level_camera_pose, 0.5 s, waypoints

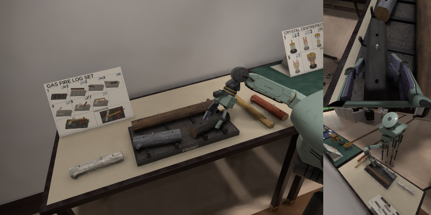R 166 640 772, -53 80 -28, -48 0 88, 66. Base. Camera 711, -7 57 82, 99 12 0
R542660443447580472452500588066 B500500500

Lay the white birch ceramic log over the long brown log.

R532645440447580472453499588066
